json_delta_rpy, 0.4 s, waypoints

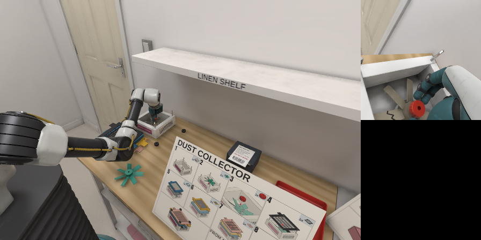R 633 -374 63, 0 0 -100, 100 8 0, 29, tips 15 25 124, 24 69 125, 6 69 125, -10 39 59, -21 40 54. Base. Camera -265 -561 647, 83 3 -55, 3 -100 -1

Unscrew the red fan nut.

{"arm": {"position": {"x": 1.5, "y": 2.1, "z": 0.2}, "rotation": {"roll": -0.2, "pitch": 0.1, "yaw": -50.8}, "grip": 0.32, "thumb": {"thumb_x": 0.0, "thumb_y": -1.7, "thumb_z": 0.0}, "index": {"index_x": 0.0, "index_y": 0.5, "index_z": 0.0}, "middle": {"middle_x": 0.0, "middle_y": -0.7, "middle_z": -0.1}, "ring": {"ring_x": 0.0, "ring_y": 0.4, "ring_z": 5.1}, "little": {"little_x": 0.0, "little_y": -1.2, "little_z": 5.5}}}
